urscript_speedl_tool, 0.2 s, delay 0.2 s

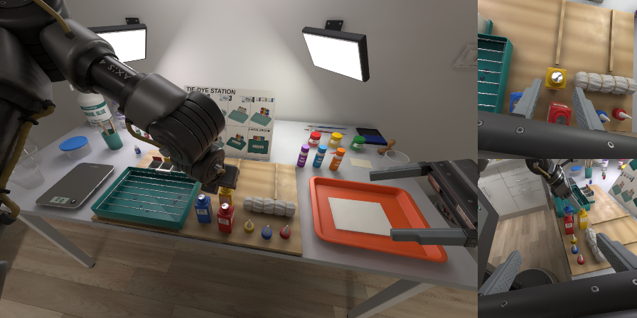R 251 259 194, -88 42 23, 24 -3 97, 110. L -47 394 359, 12 86 50, 97 1 -26, 46. Camera 560, 0 65 76, 100 0 0

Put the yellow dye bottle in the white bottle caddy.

speedl(in_tool([0.000, 0.000, 0.000, 0.00, 0.00, 0.00]), a=5) # right
rq_move(0) # right
speedl(in_tool([0.006, -0.002, 0.065, 0.00, -0.02, 0.00]), a=5) # left
rq_move(147) # left
